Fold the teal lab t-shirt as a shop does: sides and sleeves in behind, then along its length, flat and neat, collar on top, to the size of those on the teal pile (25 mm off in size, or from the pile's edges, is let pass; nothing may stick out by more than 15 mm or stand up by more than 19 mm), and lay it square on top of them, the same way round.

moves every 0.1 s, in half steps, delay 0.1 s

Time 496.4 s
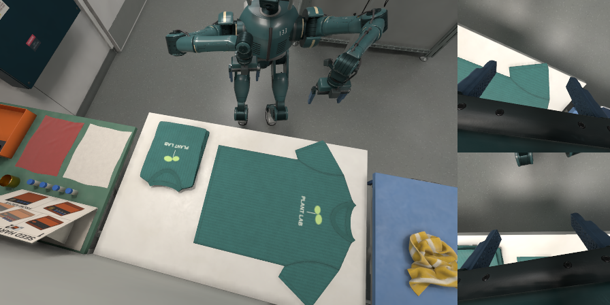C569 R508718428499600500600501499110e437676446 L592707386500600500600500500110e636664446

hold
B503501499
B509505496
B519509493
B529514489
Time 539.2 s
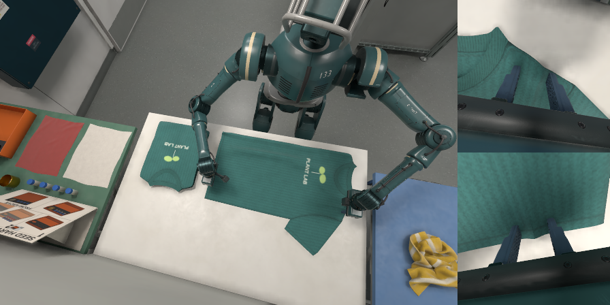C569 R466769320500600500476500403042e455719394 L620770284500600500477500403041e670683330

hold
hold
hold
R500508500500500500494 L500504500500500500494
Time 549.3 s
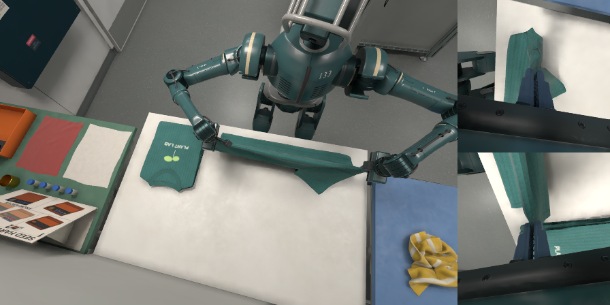C569 R475724355506596526477526406004e436685406 L629724319506596526478526406003e687668348

R509466541510500497500e495478514 L509468541510500497500
R509468541510500497500e495482516 L510470543509500498500
R509472541509500498500 L512472541509500498500
R509474541507500499500 L511472540508500497500
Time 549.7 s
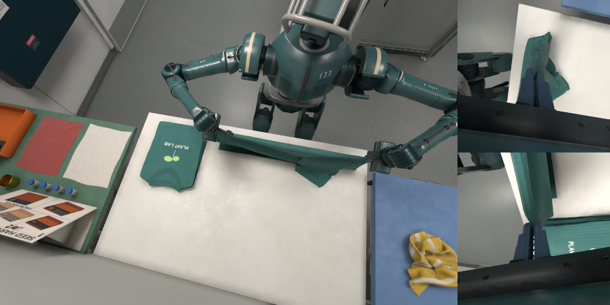C569 R477717364508595531478532408004e435681409 L631718327507595532478532408003e690668352

R509474541509500498500 L508474539508500497500
R508476539509500498500e494478522 L508476539507500499500
R507478538507500499500e496472521 L510480538507500499500
R508480537506500498500e497476522 L511482537506500498500
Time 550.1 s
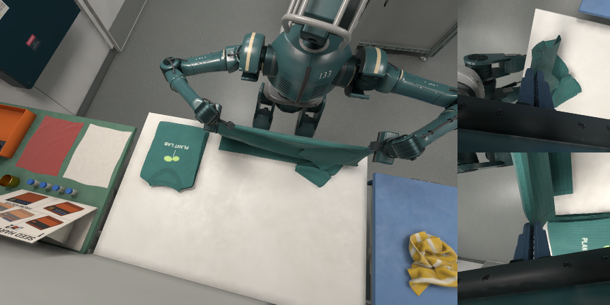C569 R478712372508593536478537410004e434676414 L633713336508593536479537410003e692668356

R510482535506500498500e499484518 L510484535508500497500
R507486532506500498500e499488518 L509484534
R507488532507500499500e496488518 L508488529506500498500
R505488529507500499500e498490514 L507490528507500499500
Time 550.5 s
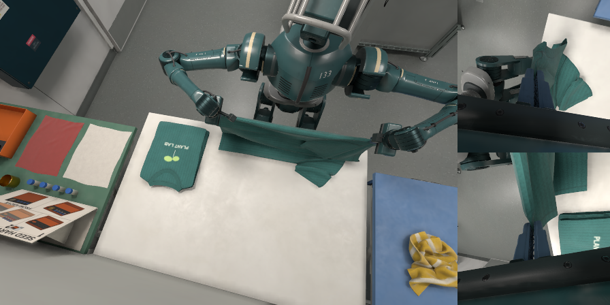C569 R480709378510592539478540411004e434674417 L635710342509592539479540411003e693668359

R504492518e499496508 L504494518
Re500500503
hold
hold
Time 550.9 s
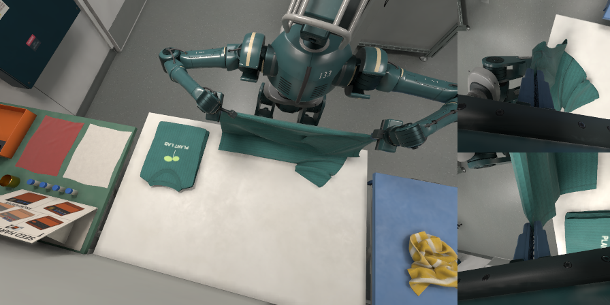C569 R481708382510591541479542412004e434673419 L635709345509591541479542412003e694668361

hold
hold
hold
hold
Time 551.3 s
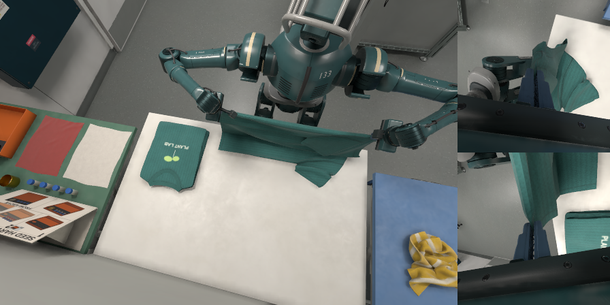C569 R481708381510591541479542412004e434673419 L635709345509591541479542412003e694668361

hold
hold
hold
hold
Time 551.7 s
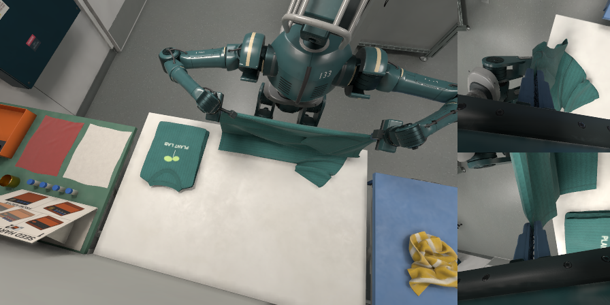C569 R481708381510591541479542412004e434673419 L635709345509591541479542412003e694668361

hold
hold
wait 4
R499482498496500501500e499486506 L502482499496502501500e498500501
R499464498491500502500e500472510 L500464497491502502500e499494506
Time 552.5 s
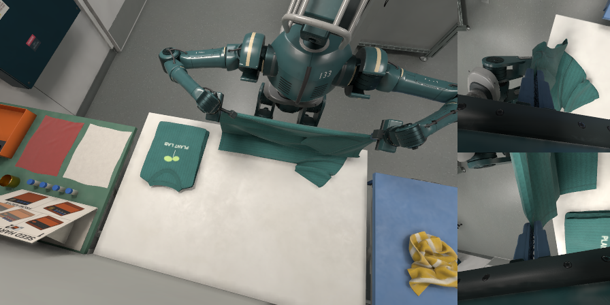C569 R481708381510591541479542412004e434673419 L635708345509591541479542412003e694668361

R498452497487500503500e503466510 L500454497487500503500e499490506
R498452494488500504500e502468506 L498452494487498503500e498484504
R496450485488500504500e503466500 L497452487487500503500e498476501
R493450478485500504500e503466498 L496452478487500503500e496470498
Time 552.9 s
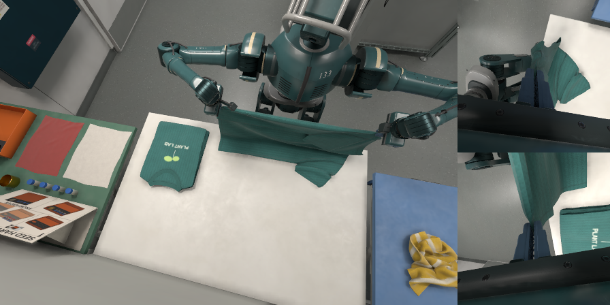C569 R481698380508594532478533408004e434667421 L635699344508594532478533408003e694667362

R491450469484500505500e504466492 L493452468485500504500e492468493
R490450462484500505500e505466486 L490450462482500504500e489466489
R491448456484500505500e505466481 L490450457482500504500
R490448455482500504500e506468482 L490450457482500504500
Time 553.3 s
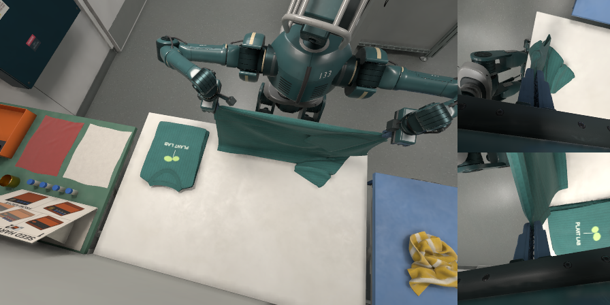C569 R479688373505598521477522405004e435659420 L633688337505598521478522405003e693660360

R488448456482500504500e508468484 L490448455482500504500
R488446456482500504500e508470484 L490446455482500504500
R490444455481500505500e509468483 L490444455482500504500
R490444452481500505500 L489444453481500505500
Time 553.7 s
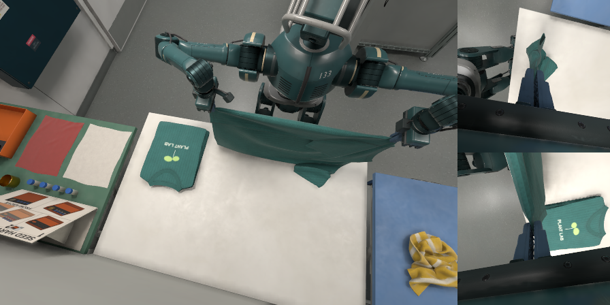C569 R476675362502600507476508403004e437651415 L631676326502600508477508403003e689652356

R489446450482500506500 L489446450481500505500
R486448450484500505500 L488448449482500504500
R488448449482500504500 L488448449482500504500
R487450447482500504500 L487450447482500504500e479468489
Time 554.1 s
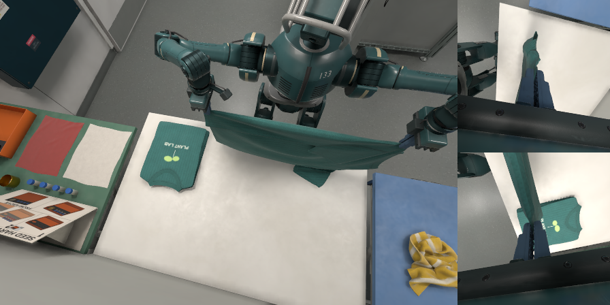C569 R474665353499600497476497403004e439646411 L629666316499600497477497403003e686647354

R488450446484500505500e519460485 L488450446484500505500e477468490
R488452446484500505500e521458488 L488452446485500504500e477470487
R487452444484500505500e519464482 L490452445484500502500
R485456445485500504500e517474476 L487456444484500502500
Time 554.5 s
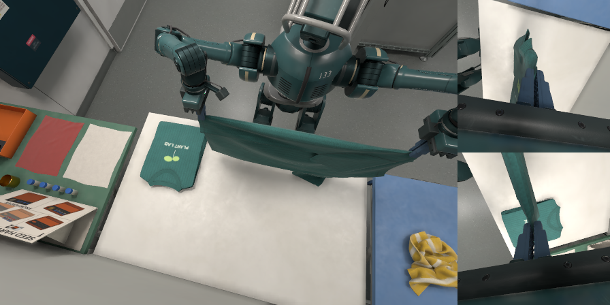C569 R471653340496599484477484404004e444637406 L626654304496599485477484404003e680639350

R484460444485500504500e517478474 L487460444485500504500
R487464444485500504500e517480474 L487464444487500503500
R488468446487500503500e517482476 L488468446487500503500
R487472447488500504500 L487472447487500503500
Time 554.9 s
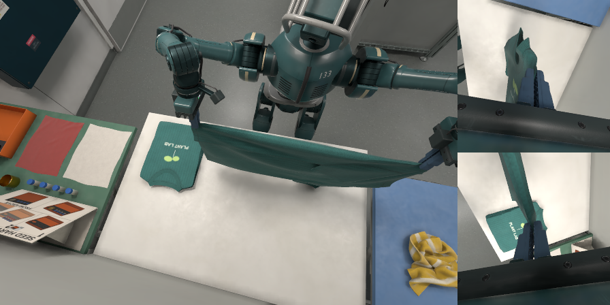C569 R469646330494597476477475406004e446634402 L623647293494597477477476406003e675635347

R487478447488500504500 L488476449488500504500
R488480449490500503500 L488478449490500503500
R488482449490500503500 L488482449491500502500
R487482451490500503500 L487484451490500500500
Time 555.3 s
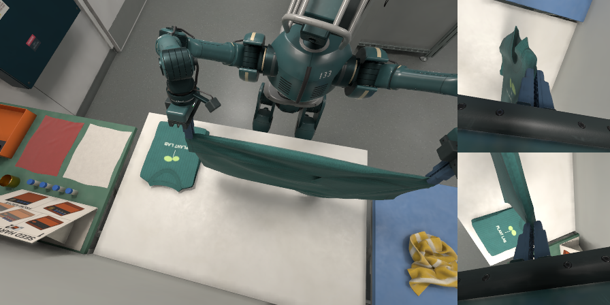C569 R466642319493595469478468408004e450631396 L620642282492595469478468408003e670632344

R490486455491500502500 L491486456491500502500
R492488461491500502500 L492488461491500502500
R496494478 L494494477
R497498492
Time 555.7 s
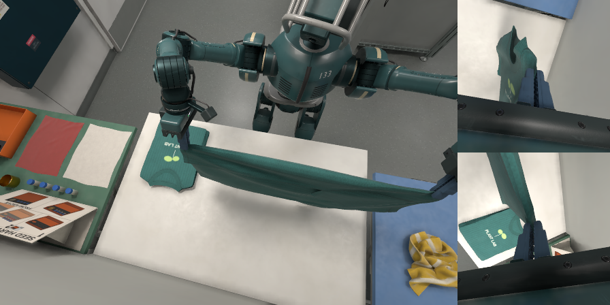C569 R464639310492593464478463410004e453629391 L618640273491593465478464410003e664631340

hold
hold
hold
hold
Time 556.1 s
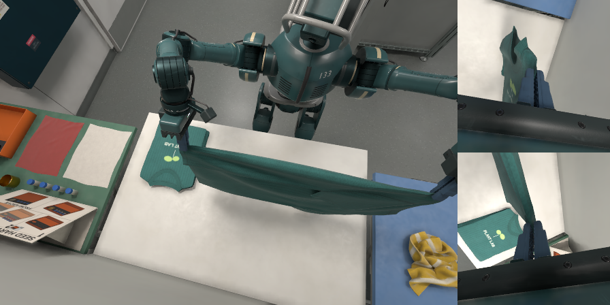C569 R464639309491593463479462410004e454629390 L618640273491593464478463410003e664631340

hold
L501498502
hold
hold
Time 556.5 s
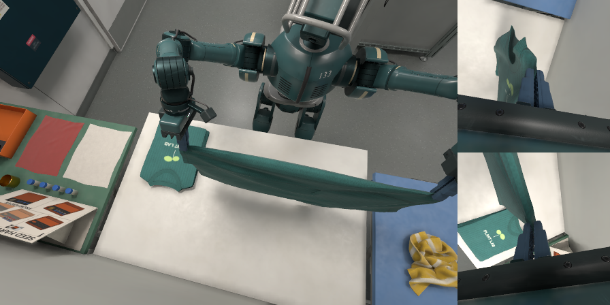C569 R464639309491593463478462410004e454629390 L618640273492593464478463410003e664631340

hold
hold
hold
hold
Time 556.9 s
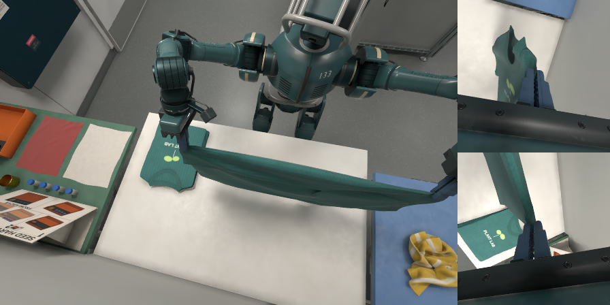C569 R464639309492593463478462410004e454629390 L618640273491593464478463410003e664631340

hold
hold
hold
hold
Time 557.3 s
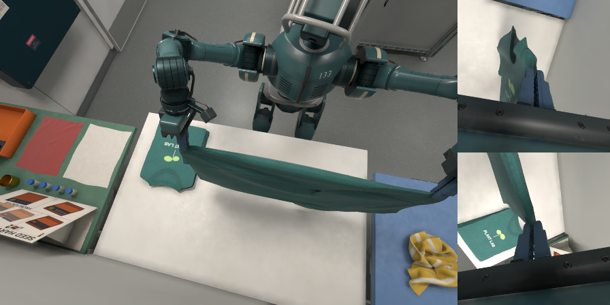C569 R464639309492593463478462410004e454629390 L618640273491593464478463410003e664631340

hold
hold
hold
hold
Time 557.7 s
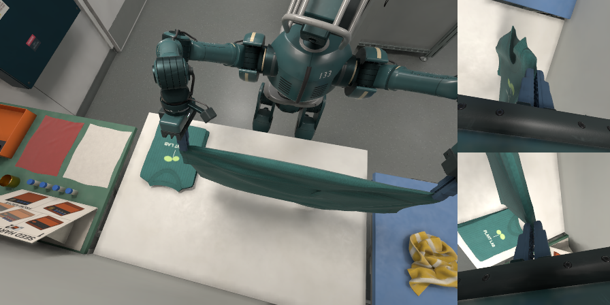C569 R464639309492593463478462410004e454629390 L618640273492593464478463410003e664631340

hold
hold
hold
hold
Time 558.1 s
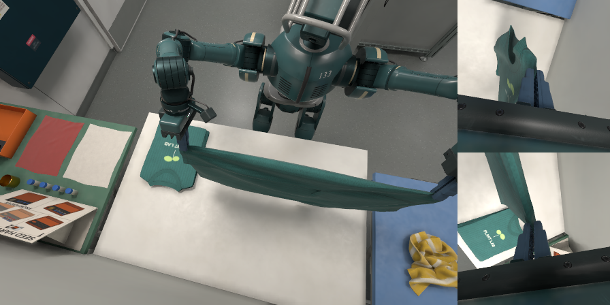C569 R464639309491593463478462410004e454629390 L618640273492593464478463410003e664631340

hold
hold
hold
hold
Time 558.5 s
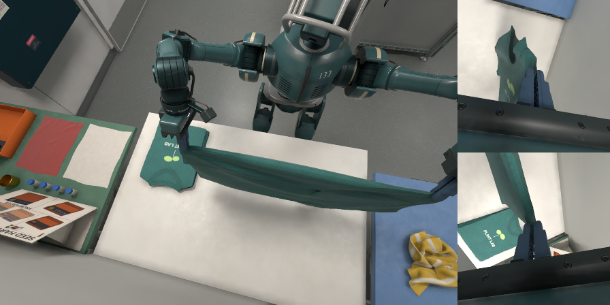C569 R464639309491593463478462410004e454629390 L618640273492593464478463410003e664631340

hold
hold
hold
R503508510503500500500 L503510510503500500500e510500510
R504518522507500499500 L506520521504500499500
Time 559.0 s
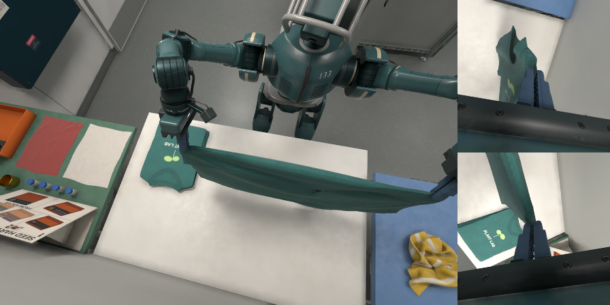C569 R464639309491593463478462410004e454629390 L618640273492593464478463410003e664631340

R505524529509500498500 L508524529506500498500
R506526531509500498500 L509526531509500498500
R507530532509500498500 L507528532510500497500
R509532534510500497500 L509532534510500497500
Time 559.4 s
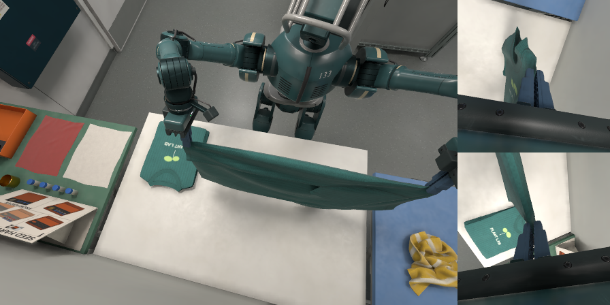C569 R465644316492595469478468408004e450632394 L620645279493595469478468408003e669633342

R508532537510500497500e486510521 L508532537510500497500
R510532538510500497500 L510534538512500499500
R508534539513500497500 L510534538513500497500
R508536539513500497500 L511536540513500497500
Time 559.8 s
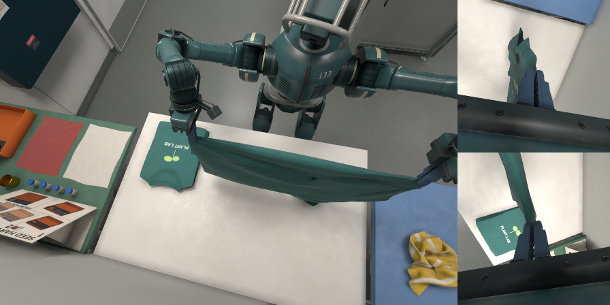C569 R467651322494597475478475406004e448634397 L621651286494597475477475406003e672636344

R509538541513500497500 L509538541513500497500
R510538543513502497500 L510540543515500496500
R510540545515500496500 L512540544515500496500e520514512
R510542545515500496500 L512540544515500496500
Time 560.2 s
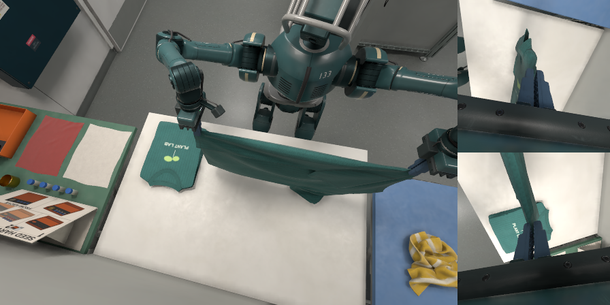C569 R469658331496599484477484404004e445638401 L623659295496599485477484404003e677640346

R510542545515500496500 L510540545515500496500
R510540545515500496500 L510542545515500496500
R510542545516500495500 L510542545515500496500
R510542545518500496500 L511540547516500498500
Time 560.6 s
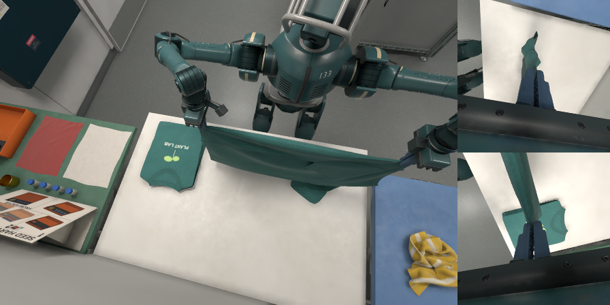C569 R471667341499600494477494403004e441642405 L626668304499600495477495403003e681644348

R510542545516500498500 L513542546518500496500
R510538543513500497500e492514522 L512540541515500496500
R507524528509500498500 L505524526509500498500
R501508512
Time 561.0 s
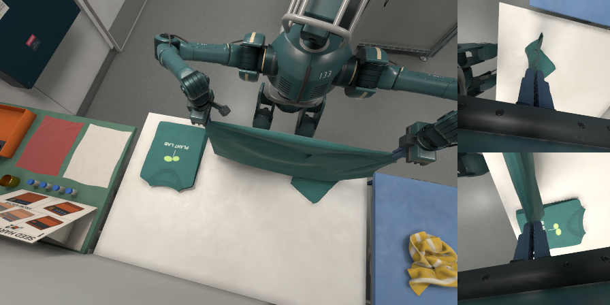C569 R474677351501600506477506403004e439647409 L628678315502600506477507403003e686650351

L501500502502500499500
hold
hold
hold
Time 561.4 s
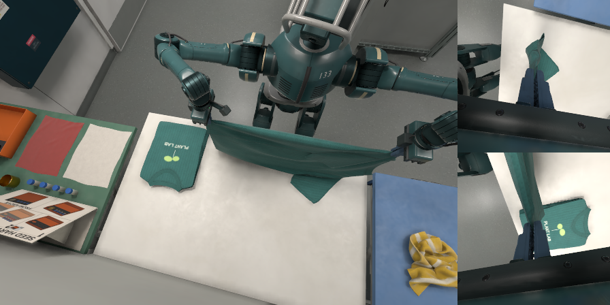C569 R474677352501600507477507403004e439647410 L628678315502600507477508403003e685650351

hold
hold
hold
hold
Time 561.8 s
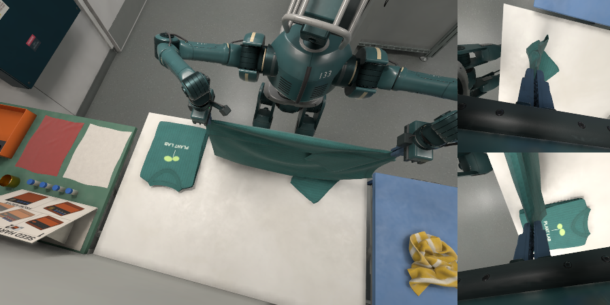C569 R474677352501600507477507403004e439647410 L628678315502600507477508403003e685650351

hold
hold
hold
hold
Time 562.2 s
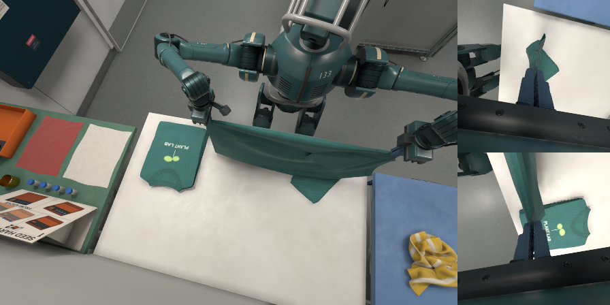C569 R474677351501600507477507403004e439647410 L628678315502600507477508403003e685650351

hold
hold
hold
hold
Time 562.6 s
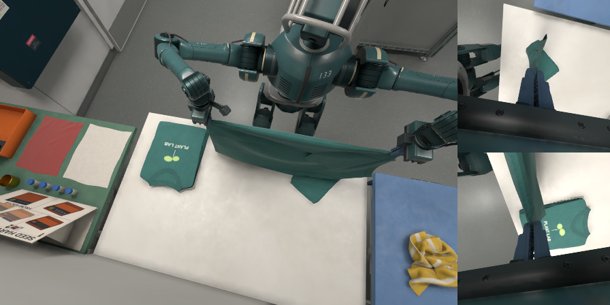C569 R474677351501600507477507403004e439647410 L628678315502600507477508403003e685650351

hold
hold
hold
hold
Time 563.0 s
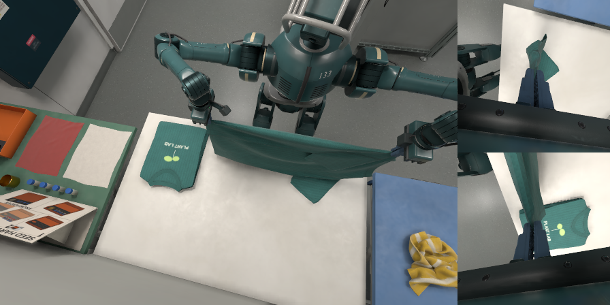C569 R474677351501600507477507403004e439647410 L628678315502600507477508403003e685650351

hold
hold
hold
hold
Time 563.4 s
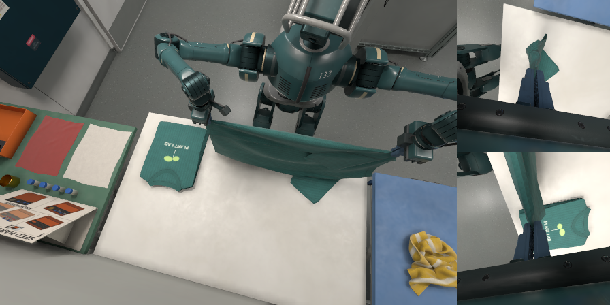C569 R474677352501600507477507403004e439647410 L628678315502600507477508403003e685650351

hold
hold
hold
hold
hold
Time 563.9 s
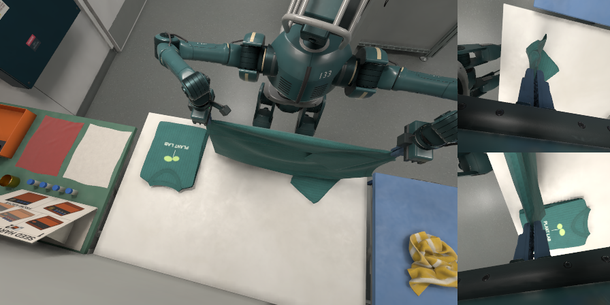C569 R474677352501600507477507403004e439647410 L628678315502600507477508403003e685650351

hold
R505516519506500498500 L504518518506500498500
R508534537513500497500 L508534537513500497500
R510542545518500496500 L511542547515500496500
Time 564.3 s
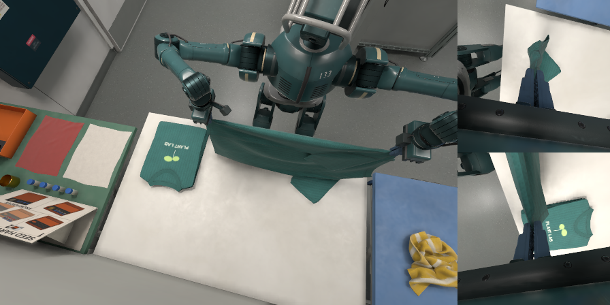C569 R475681355502599511477511403004e438649411 L629681319503599512477512403003e687652352

R510542545516500495500 L512540544515500496500
R510542545515500496500 L510540543515500496500
R509540544515500496500 L510540543516500498500e514516517
R509538541516500498500 L510538543516500498500
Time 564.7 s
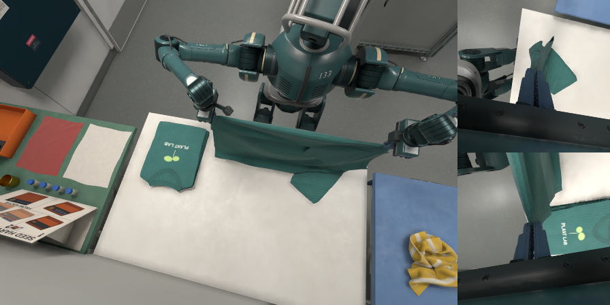C569 R477688363505598520477521405004e437653414 L631689327505598520477521405003e689656354

R509536541516500498500 L509536541515500496500
R509536541515500496500 L509536541515500496500
R508536539515500496500 L510534538515500496500
R508534537515500496500 L510534535515500496500
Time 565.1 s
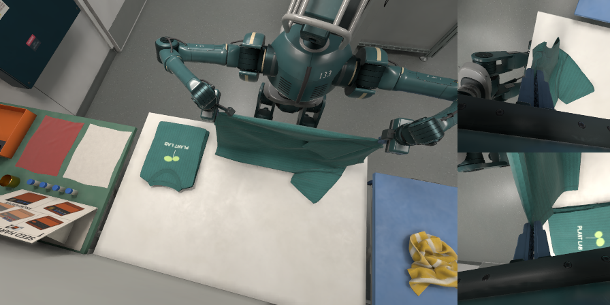C569 R479696372507595530478531408004e435658417 L633697336507595531478531408003e692659357

R506530531513500497500 L508532529513500497500
R504518518 L504518518
L501506507
hold
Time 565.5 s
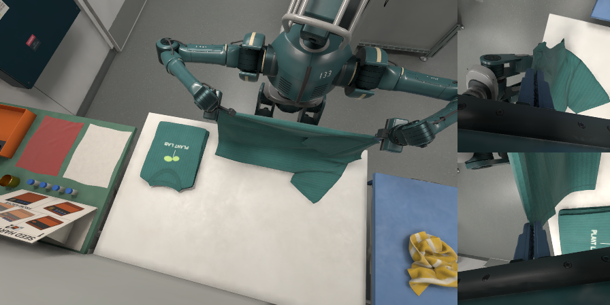C569 R480701377509593537479538410004e435661419 L634702341509592537478538410003e693663359

R500500500
hold
hold
hold
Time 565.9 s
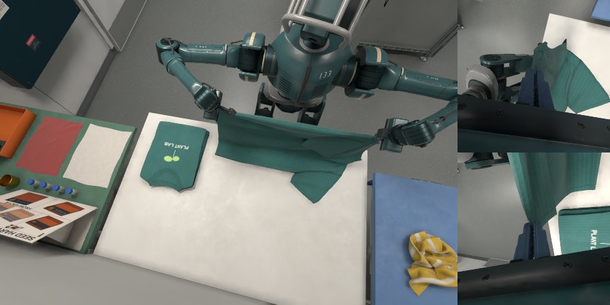C569 R480701377509593537479538410004e435661419 L634702341508593537479538410003e693663359

hold
hold
hold
hold
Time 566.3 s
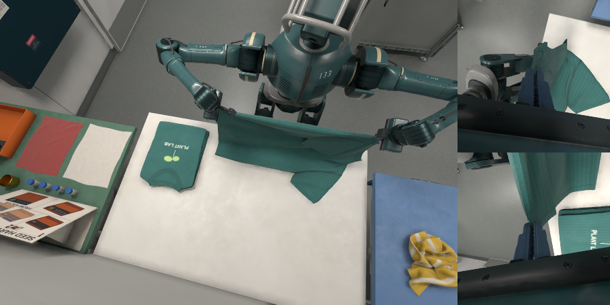C569 R480701377509593537479538410004e435661419 L634702341508593537479538410003e693663359

hold
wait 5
R502504509503500500500 L503504510502500499500
R504508518504500499500 L505508519503500498500
R504512522504500499500 L507512522504500499500
